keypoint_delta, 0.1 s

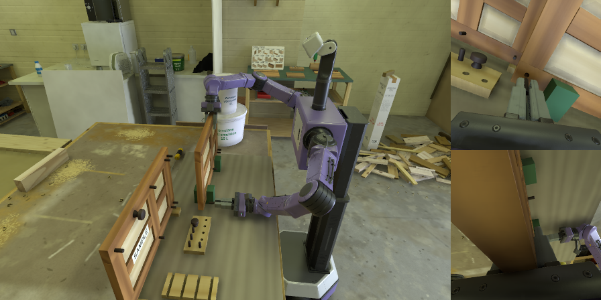R -73 582 1208, -4 92 -38, 99 0 -10, 28. L -34 796 886, -100 0 9, 9 -26 96, 9. Base. Camera 866, 0 51 86, 100 0 0

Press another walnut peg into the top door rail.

R497513501511499496491498498 L489501502500503492501498508 B500500500
